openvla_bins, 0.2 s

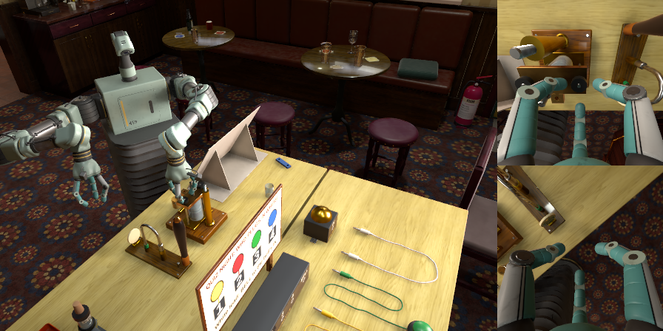R -557 121 1347, 14 94 30, -97 6 25, 53, tips 0 -34 146, 30 17 147, -30 17 146. L -243 107 1373, 3 80 60, -1 60 -80, 46, tips 0 31 146, 27 -16 147, -27 -16 146. Base. Camera 1085, -3 -81 -59

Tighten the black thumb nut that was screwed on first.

128 128 128 128 128 128 96 128 128 128 128 128 128 128 128 128 128 128 129 128 128 128 83 128 128 128 128 128 128 128 128 128 128 128 128
